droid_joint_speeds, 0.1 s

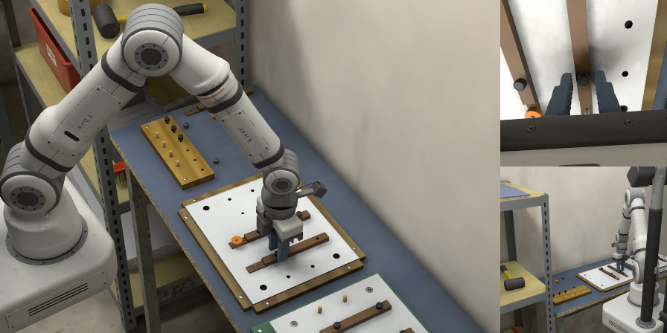R joints 33 34 116 0 31 -28, 458 -257 43, 0 0 -100, -8 -100 0, 26. Torso joints 544. Base. Camera -238 -1203 1344, 41 62 -67, 84 -55 0

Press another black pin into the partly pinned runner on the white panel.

[0.00, -0.02, -0.01, 0.00, 0.02, 0.00, 0.77, 0.000, 0.000, 0.000, 0.00]
